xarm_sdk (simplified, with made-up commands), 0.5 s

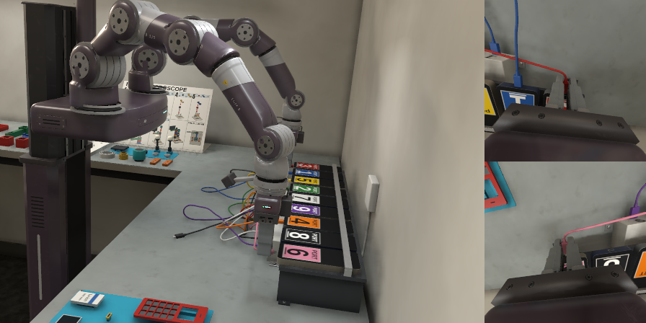R 512 -384 98, 1 1 -100, 1 100 1, 12. L 525 302 99, 0 0 -100, 1 100 0, 12. Base. Camera 559 -1283 523, -12 96 -26, 99 14 8
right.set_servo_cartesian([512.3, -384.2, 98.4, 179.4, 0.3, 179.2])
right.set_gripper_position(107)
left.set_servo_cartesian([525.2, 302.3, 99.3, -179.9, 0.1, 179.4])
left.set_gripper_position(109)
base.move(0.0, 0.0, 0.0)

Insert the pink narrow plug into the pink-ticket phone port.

right.set_servo_cartesian([512.1, -385.0, 98.4, 179.6, 0.4, 179.3])
right.set_gripper_position(0)
left.set_servo_cartesian([532.4, 302.4, 99.7, -180.0, 0.1, 179.3])
left.set_gripper_position(0)
base.move(0.2, 0.0, 0.0)
